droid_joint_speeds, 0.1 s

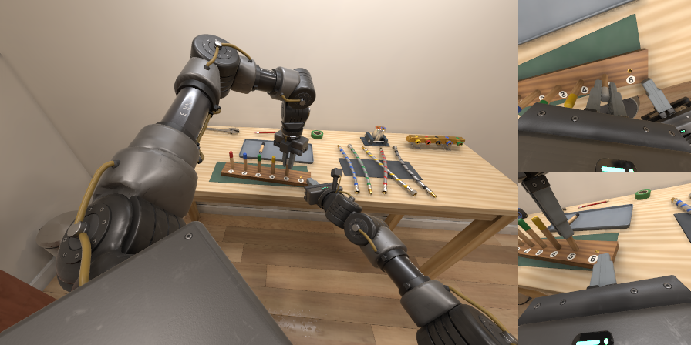R joints 60 -21 -80 49 -10 -14 -122, 593 354 33, 45 83 -33, 88 -47 0, 0. L joints 116 43 -132 83 -69 21 -42, 566 444 73, 0 0 -100, 20 -98 0, 13. Torso joints 649. Camera 104 64 534, 49 58 -65, 76 -64 0

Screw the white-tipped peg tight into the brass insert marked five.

[0.00, 0.00, 0.00, 0.00, 0.00, 0.00, 0.00, 1.00, -0.05, 0.07, 0.16, 0.08, -0.09, -0.18, -1.91, 0.92, 0.002]
